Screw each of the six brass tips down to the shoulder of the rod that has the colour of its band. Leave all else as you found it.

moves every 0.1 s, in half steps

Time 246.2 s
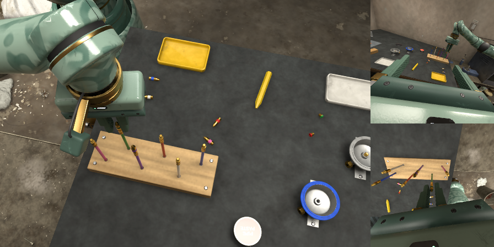C567 R474626301500600500401500484014e408592321 L539596400480509402402495520110e538626516

R500500500498376500500e506520502
R500500500498374500500e504506500
R498498502498384500500e498502500
R498498502500426500500
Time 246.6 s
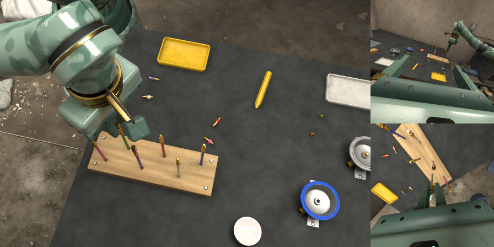C567 R474626301500600500450500414014e409594322 L539596400480509402402495520110e538626516

R498498500500472500500
hold
hold
R500500502500552500495
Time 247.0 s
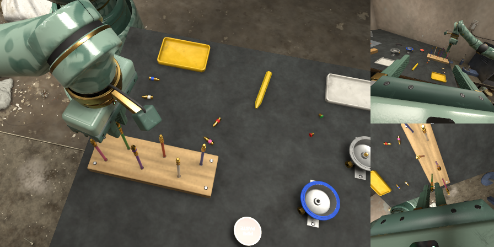C567 R474626301500600500461500408014e409595322 L539596400480509402402495520110e538626516

R502500502500600500500
R500498500500622500497
R500498500502624500500
R500498500502626500500
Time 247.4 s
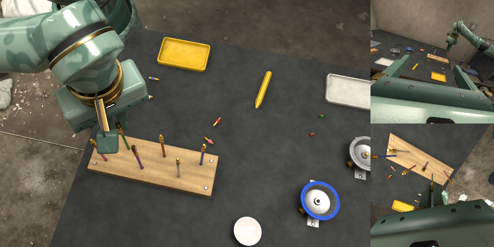C567 R475626301500600500407500463007e407588321 L539596400480509402402495520110e538626516

R500498500500624500500
R500498500500622500500
R498498500500624498500
R498498500500624498500
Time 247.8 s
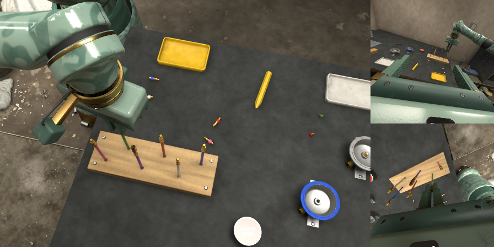C567 R475626301500600500413500550007e406582321 L539596400480509402402495520110e538626516

R498498500502622500500
R498498500502624500500
R498498500500624500500
R498498500500624500500
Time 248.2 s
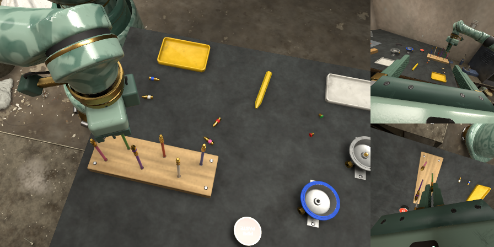C567 R475626301500600500485500599007e406576322 L539596400480509402402495520110e538626516

R498498500500624498500
R498498500500624498500e502466508
R498498500502624500500
R498498502502624500500
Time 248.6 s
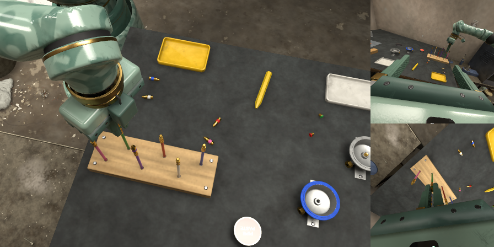C567 R475626301500600500567500574007e406569324 L539596400480509402402495520110e538626516

R498498502500624500500
R498498502500622498500
R498498502500624498500e502490504
R500498502502624500500e502500502
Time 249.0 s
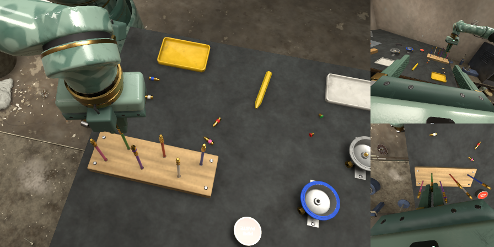C567 R475627301500600500600500504007e406564326 L539596400480509402402495520110e538626516

R500498502502622498500e504496502
R500498502500624498500
R500498502500614498500
R500498500500574500500 L500500500
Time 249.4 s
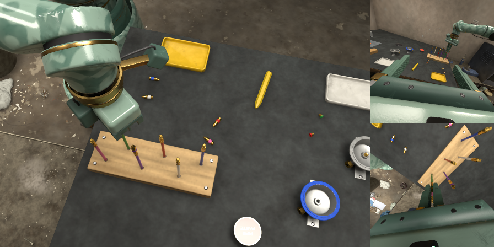C567 R474627301500600500558500419007e407562327 L539596400480509402402495520110e538626516

R500498500500528500500
hold
hold
R500498500500450500507
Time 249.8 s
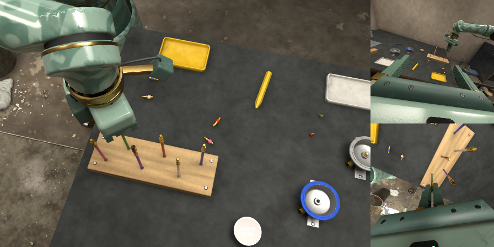C567 R474627301500600500548500412007e408561328 L539596400480509402402495520110e538626516

R500498500500400500500
R500500500500378500500
R500500502500376500500
R498500502498376500500
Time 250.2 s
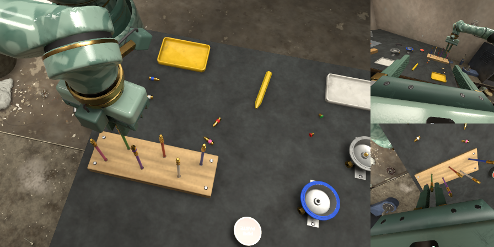C567 R475626301500600500596500473014e406567325 L539596400480509402402495520110e538626516

R498500502498378500500
R498500500498378502500
R500500500498376502500
R500500500500376502500
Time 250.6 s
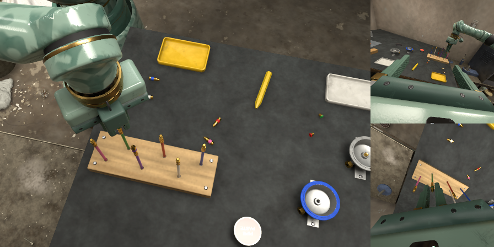C567 R475626301500600500581500558014e405574323 L539596400480509402402495520110e538626516

R500498502500378502500
R500498502500378502500
R500500502498376500500
R500500502498374500500
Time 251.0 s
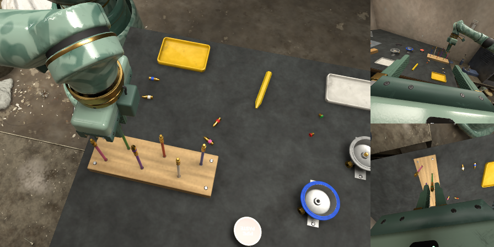C567 R475626301500600500506500600014e406581322 L539596400480509402402495520110e538626516

R498500500498378500500
R498500500500376502500
R500500500500376502500
R500500502498376502500
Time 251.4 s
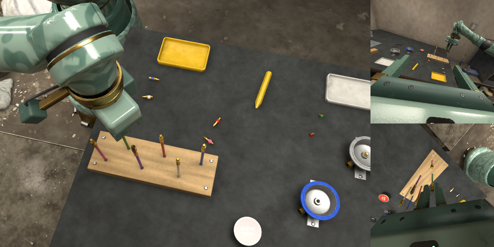C567 R474626301500600501434499575014e407587321 L539596400480509402402495520110e538626516

R500498502498376500500
R498498502498374500500
R498500500498376500500
R500500500498378500500e506522502
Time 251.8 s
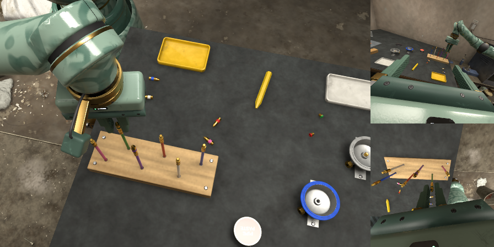C567 R474626301500600500401500484014e409593321 L539596400480509402402495520110e538626516

R500500500500376502500e506508502
R500498502500376502500e502502502
R500498502498384500500e500502500
R498498500498428500500
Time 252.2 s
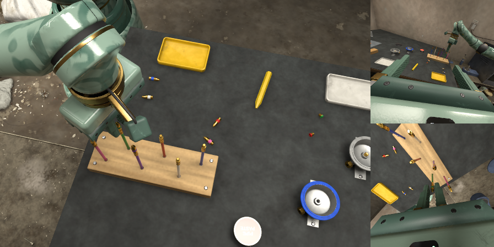C567 R475626301500600500449500414014e409595322 L539596400480509402402495520110e538626516

R498500500500472500500
hold
R500500502500500500500
R498498500500508500495
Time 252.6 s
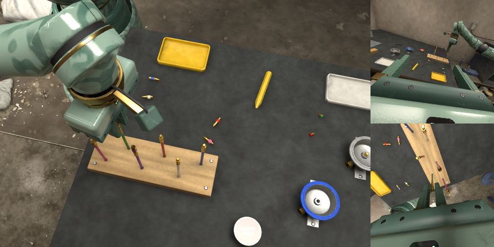C567 R475627301500600500460500408014e410595322 L539596400480509402402495520110e538626516

R498498500500550500500
R498498500500596498497
R498496500500620498500
R498496500502626498500
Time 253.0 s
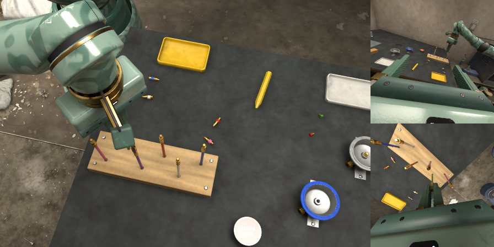C567 R475627301500600500417500444007e408591321 L539596400480509402402495520110e538626516

R498496500502624500500
R498496500500626500500
R498498500500624500500
R498498500500624500500
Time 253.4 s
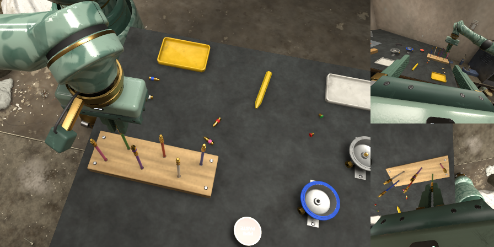C567 R475627301500600500404500529007e406584321 L539596400480509402402495520110e538626516

R498498500502624500500
R498498500502624500500
R498498500502624500500
R498498500500624500500
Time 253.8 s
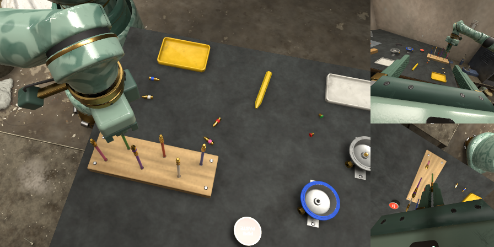C567 R475627301500600500453500588007e406578322 L539596400480509402402495520110e538626516

R498498500500624500500
R498498500500622500500
R498498500500622498500
R498498500500624498500
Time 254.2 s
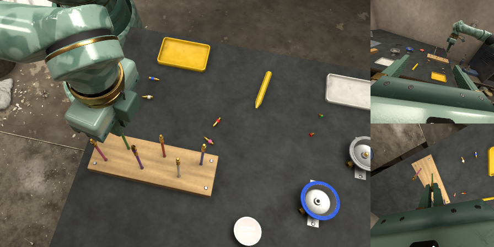C567 R475627301500600500549500587007e406572323 L539596400480509402402495520110e538626516

R498498500502624498500e503462512
R498498500502622500500
R498498500502624500500e505476510
R498498500500624500500e500486506
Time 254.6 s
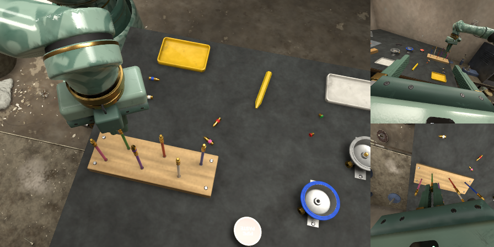C567 R475627301500600500596500527007e407565326 L539596400480509402402495520110e538626516

R498498500500624498500e500498502
R498498500500624498500e496498500
R498498500500624498500
R498498500500614500500
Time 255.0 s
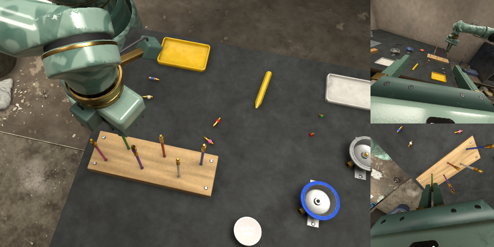C567 R474627301500600500574500432007e407564326 L539596400480509402402495520110e538626516

R498498500500574500500
hold
hold
hold
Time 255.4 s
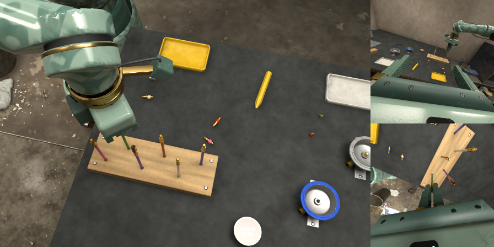C567 R474627301500600500548500412007e408561328 L539596400480509402402495520110e538626516

R498498500500452500507
R498498500500404500500
R500498500498382500500
R500500502498382500500
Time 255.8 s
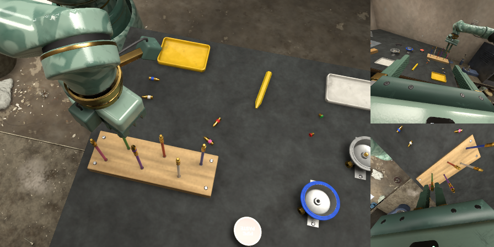C567 R474627301500600500586500449014e406566325 L539596400480509402402495520110e538626516

R500500502500382500500
R500500502500382502500
R500500500498382502500
R500498500498382500500
